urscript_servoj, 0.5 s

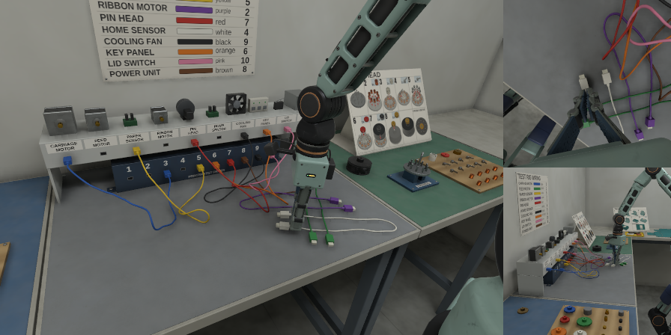R joints 47 40 25 118 -32 27 -46, 418 -182 829, 3 2 -100, 73 -69 1, 2. Torso joints 372. Base. Camera 86 258 1263, 66 -58 -49, -63 -77 6
servoj([0.8182, 0.7010, 0.4304, 2.0547, -0.5526, 0.4785, -0.7959])
rq_move(251)
set_torso([0.372])
set_base([0.000, 0.000, 0.0000])

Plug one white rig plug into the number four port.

servoj([0.8317, 0.7144, 0.4536, 2.0619, -0.5866, 0.4809, -0.8771])
rq_move(255)
